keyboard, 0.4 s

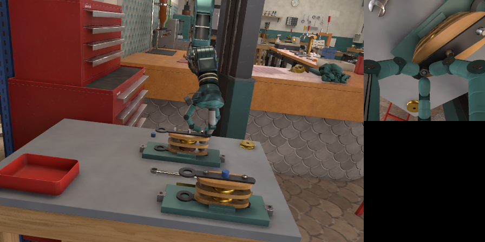R 102 335 873, 0 100 0, -27 0 96, 18, tips 0 -18 137, 15 9 136, -15 9 137. Base. Camera 1277, 3 33 94, 100 -10 0

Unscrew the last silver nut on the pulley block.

> s1 e2 x5 thumb 0 5 0 index -4 -2 0 middle 4 -2 0
